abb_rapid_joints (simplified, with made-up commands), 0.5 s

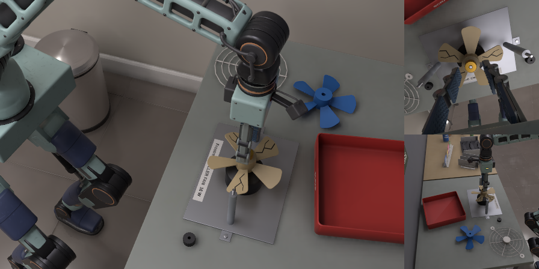R joints -24 36 -21 68 12 79 172, 597 113 138, -1 0 -100, 20 -98 0, 46. Torso joints 257. Base. Camera 822 -453 1018, -29 50 -82, 86 51 0
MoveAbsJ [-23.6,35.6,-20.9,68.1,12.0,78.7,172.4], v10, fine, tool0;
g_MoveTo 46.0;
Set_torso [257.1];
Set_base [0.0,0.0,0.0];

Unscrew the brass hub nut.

MoveAbsJ [-23.9,35.9,-20.7,71.0,12.4,75.2,172.1], v50, fine, tool0;
g_MoveTo 39.0;
Set_base [0.2,0.0,0.0];
